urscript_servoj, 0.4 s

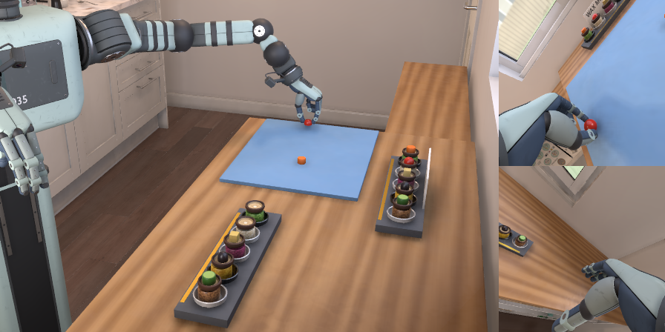R joints 151 43 51 109 64 -9 -28, 511 -234 285, 0 0 -100, 100 0 0, 81, tips 13 -10 103, 18 89 104, 3 90 105, -11 90 102. L joints 123 114 68 76 58 7 -105, 297 696 33, 0 1 -100, -89 -46 0, 9, tips 13 -24 105, 13 -53 106, 5 -37 58, -8 -34 52. Torso joints 753. Base. Camera 1221 -558 639, -61 66 -43, 74 67 0
servoj([2.6272, 0.7487, 0.8914, 1.8992, 1.1098, -0.1606, -0.4854]) # right
rq_move(0) # right
set_thumb([0.013, -0.010, 0.103]) # right
set_index([0.018, 0.089, 0.104]) # right
set_middle([0.003, 0.090, 0.105]) # right
set_ring([-0.011, 0.090, 0.102]) # right
servoj([2.1486, 1.9851, 1.1815, 1.3219, 1.0085, 0.1267, -1.8280]) # left
rq_move(228) # left
set_thumb([0.013, -0.024, 0.105]) # left
set_index([0.013, -0.053, 0.106]) # left
set_middle([0.005, -0.037, 0.058]) # left
set_ring([-0.008, -0.034, 0.052]) # left
set_torso([0.753])
set_base([0.000, 0.000, 0.0000])

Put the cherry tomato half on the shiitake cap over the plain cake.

servoj([2.6269, 0.7494, 0.8909, 1.8984, 1.1093, -0.1605, -0.4866]) # right
servoj([2.1215, 1.9649, 1.3814, 1.4641, 1.2080, 0.1817, -1.7303]) # left
rq_move(255) # left
set_thumb([0.013, -0.028, 0.104]) # left
set_index([0.014, -0.048, 0.105]) # left
set_base([0.000, 0.000, -0.0001])
